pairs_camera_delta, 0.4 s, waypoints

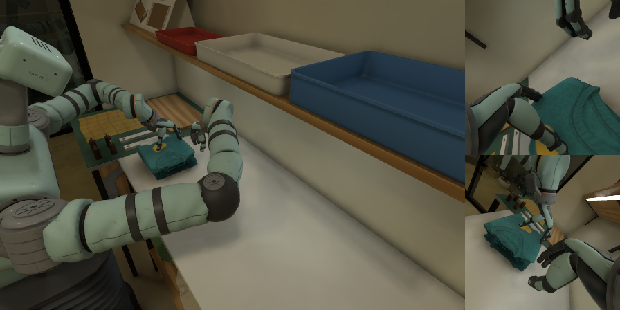R -112 -33 887, -6 75 66, -54 -58 60, 28, tips 13 19 104, 18 59 105, 3 60 105. L -235 -47 992, 1 82 57, -65 44 -62, 81, tips 13 11 103, 17 -88 105, 4 -90 105. Base. Camera 609, -1 -82 -57

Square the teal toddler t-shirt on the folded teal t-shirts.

R: position x=+0 y=+0 z=+0 grip=-1 thumb thumb_x=+0 thumb_y=+0 thumb_z=+0 index index_x=+0 index_y=+0 index_z=+0 middle middle_x=+0 middle_y=+0 middle_z=+0 | L: position x=+3 y=+14 z=+4 rotation rx=-0.1 ry=+0.1 rz=+0.0 thumb thumb_x=+0 thumb_y=+0 thumb_z=+0 index index_x=+1 index_y=+0 index_z=+0 | base forward=+0 left=+0 turn_left=+0.0
